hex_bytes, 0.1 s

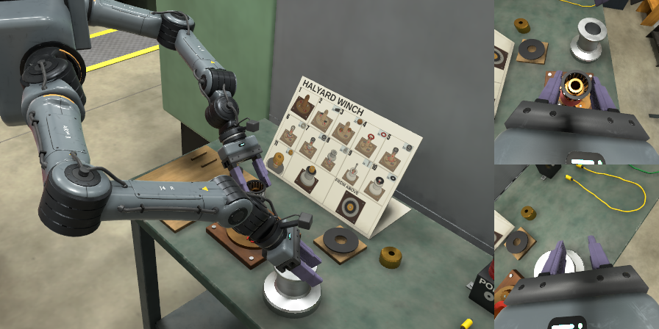R 170 893 833, 70 71 -4, -6 0 -100, 43. L 50 886 1101, 43 64 -64, -83 0 -56, 53. Base. Camera 1050, 2 60 80, 100 -3 0

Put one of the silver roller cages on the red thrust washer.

80080080080080080089B7BF7FE8308008008008AB800800800
